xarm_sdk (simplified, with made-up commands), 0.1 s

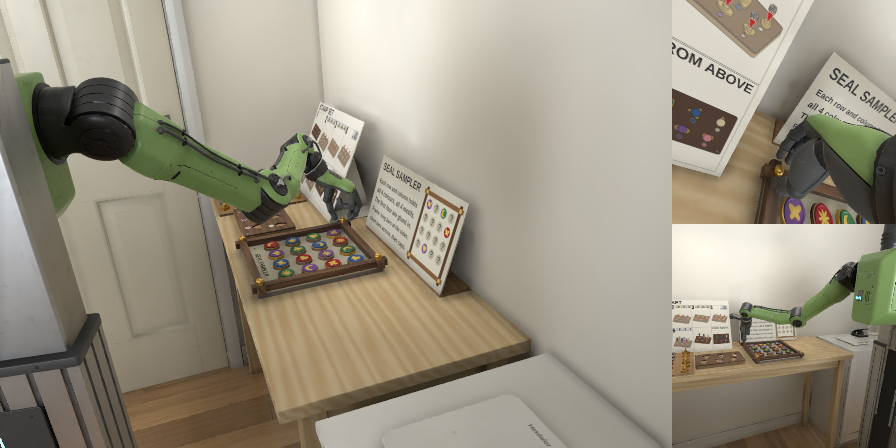R 492 -599 51, 0 0 -100, -8 -100 0, 27, tips 15 26 125, 24 67 125, 6 68 126, -10 40 65. Base. Camera -773 -413 561, 91 -12 -39, -16 -99 -7
arm.set_servo_cartesian([491.5, -598.8, 51.4, 179.9, 0.0, -4.8])
arm.set_gripper_position(237)
arm.move_thumb(15.1, 26.0, 124.6)
arm.move_index(24.0, 67.2, 125.3)
arm.move_middle(6.1, 68.4, 125.7)
arm.move_ring(-9.9, 39.9, 65.2)
base.move(0.0, 0.0, 0.0)

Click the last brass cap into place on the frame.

arm.set_servo_cartesian([491.6, -599.1, 73.1, 179.9, 0.1, -6.8])
arm.set_gripper_position(241)
arm.move_thumb(15.3, 25.1, 124.6)
arm.move_index(23.7, 68.0, 125.4)
arm.move_ring(-9.8, 39.9, 65.4)
